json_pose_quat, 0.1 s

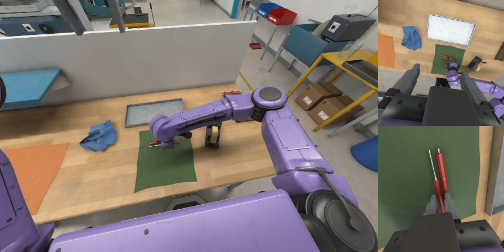R 423 32 22, 25 0 -97, 97 1 25, 19. L 545 144 457, 0 0 -100, 0 -100 0, 94. Base. Head -10 55. Camera 121 -12 576, 56 -10 -82, -17 -98 0
{"right": {"position": [0.423, 0.032, 0.022], "rotation": [0.090, 0.699, 0.704, 0.089], "gripper": 0.019}, "left": {"position": [0.545, 0.144, 0.457], "rotation": [0.000, -1.000, 0.000, 0.000], "gripper": 0.094}, "base": [0.000, 0.000, 0.000], "head": [-0.173, 0.960]}

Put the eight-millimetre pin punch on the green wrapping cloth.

{"right": {"position": [0.421, 0.031, 0.030], "gripper": 0.024}}
